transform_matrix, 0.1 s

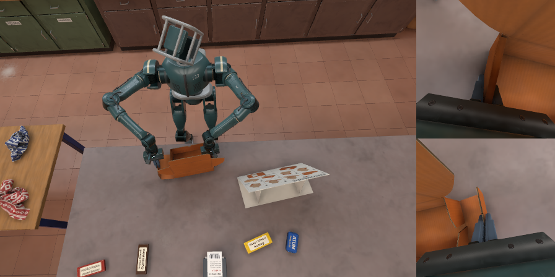R 576 -192 95, 37 5 -93, 16 -99 1, 2. L 521 133 24, 30 6 -95, 17 -99 0, 9. Base. Camera 1012 161 1414, -42 -3 -91, 2 100 -4
right matrix: 0.913 0.163 0.375 0.576 0.156 -0.987 0.048 -0.192 0.378 0.015 -0.926 0.095; gripper: 0.002
left matrix: 0.939 0.170 0.299 0.521 0.161 -0.985 0.055 0.133 0.304 -0.004 -0.953 0.024; gripper: 0.009
base: 0.000 0.000 0.000

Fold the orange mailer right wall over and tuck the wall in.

right matrix: 0.914 0.163 0.371 0.574 0.151 -0.987 0.061 -0.170 0.376 0.000 -0.926 0.124; gripper: 0.000
left matrix: 0.922 0.173 0.346 0.523 0.162 -0.985 0.061 0.133 0.352 0.000 -0.936 0.012; gripper: 0.000
base: 0.000 0.000 0.001
